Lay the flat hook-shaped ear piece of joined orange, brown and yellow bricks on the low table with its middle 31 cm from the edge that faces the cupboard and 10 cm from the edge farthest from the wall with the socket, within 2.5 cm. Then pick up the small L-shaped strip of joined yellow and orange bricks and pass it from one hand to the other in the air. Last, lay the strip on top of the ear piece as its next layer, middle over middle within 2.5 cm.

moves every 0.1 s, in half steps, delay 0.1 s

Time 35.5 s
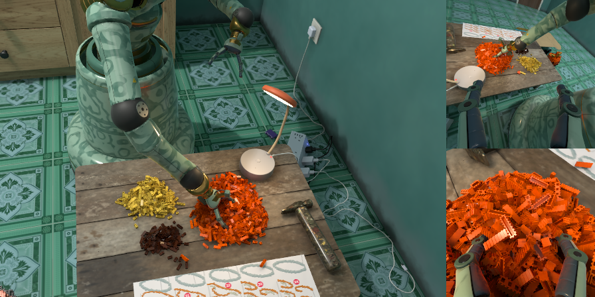C547 R529746413570569481473500404073t500458597i500542596e461665426 L518682498475549416404474514083t500550596i500451597e507669593

Ri500473500
hold
hold
Rt500517500i500473499
hold
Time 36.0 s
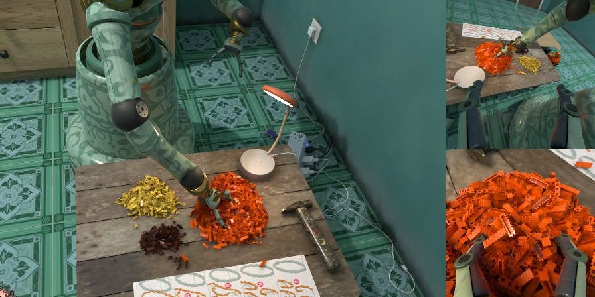C547 R529746413570569481473500404071t500459597i500541596e461665426 L518682498475549416404474514083t500550596i500451597e507669593

hold
Rt500517500
Ri500473499
hold
hold
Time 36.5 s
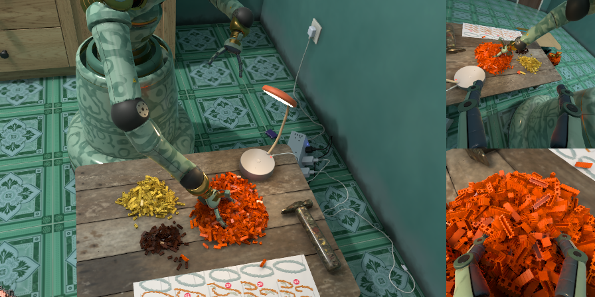C547 R529746413570569481473500404069t500460596i500540596e461665426 L518682498475549417404474514083t500550596i500451597e506669593

hold
hold
hold
hold
hold
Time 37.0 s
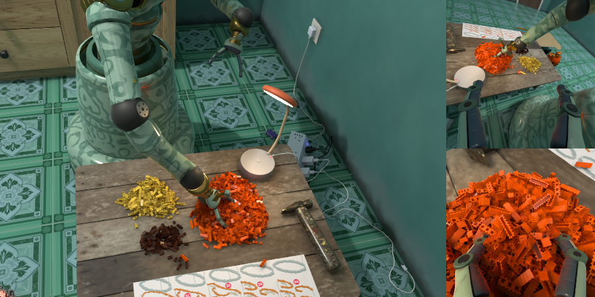C547 R529746413570569481473500404069t500460596i500540596e461665426 L518682498475549416404474514083t500550596i500451597e507669593

hold
hold
hold
hold
hold
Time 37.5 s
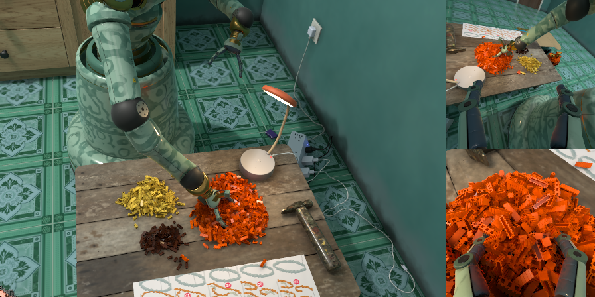C547 R529746413570569481473500404069t500460596i500540596e461665426 L518682498475549416404474514083t500550596i500451597e507669593

hold
hold
hold
hold
hold
hold
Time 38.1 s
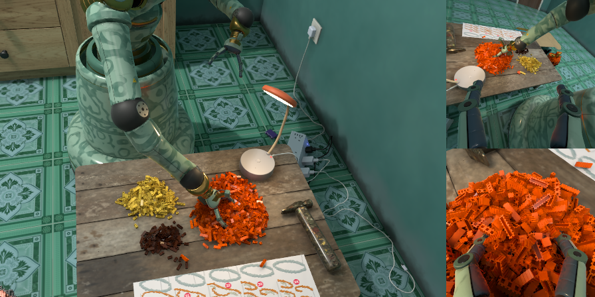C547 R529746413570569481473500404069t500460596i500540596e461665426 L518682498475549416404474514083t500550596i500451597e507669593

hold
hold
hold
hold
hold
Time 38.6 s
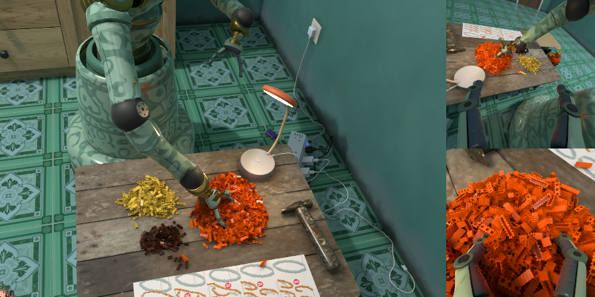C547 R529746413570569481473500404069t500460596i500540596e461665426 L518682498475549416404474514083t500550596i500451597e507669593

hold
hold
hold
hold
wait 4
Rt500517500
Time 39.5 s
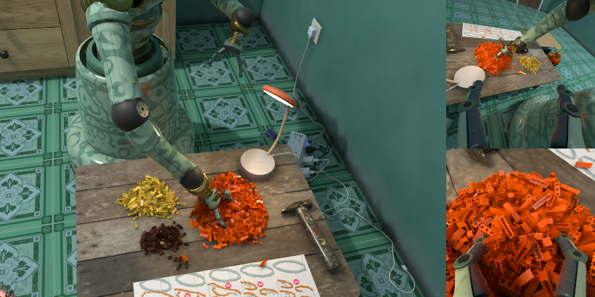C547 R529746413570569481473500404069t500460596i500540596e461665426 L518682498475549416404474514083t500550596i500451597e507669593

hold
hold
R498500502t500520500i500469498
Rt500522499i500467496
Ri500466496
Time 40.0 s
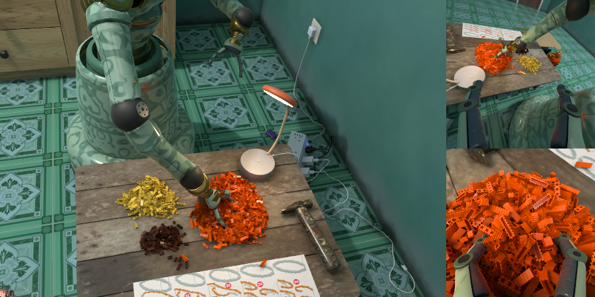C547 R529746413569569481473500404068t500461596i500539597e461665426 L518682498474549417404474514083t500550596i500451597e507669593

R500498504t500522499
Rt500522499
Rt500519497i500473493
R500500502t500519496i500475492
hold
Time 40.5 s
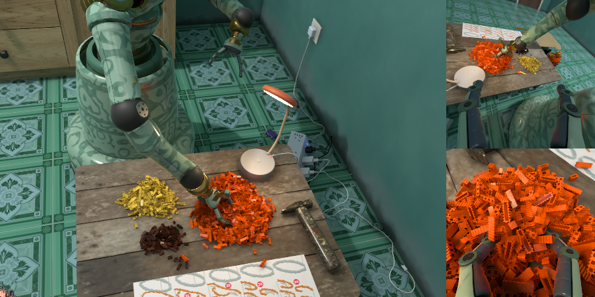C547 R528745414569569481473500404044t500471597i500525597e461665425 L518682498475549417404474514083t500550596i500451597e506669593

Rt500520495i500474491
Rt500522494i500472490
hold
hold
hold
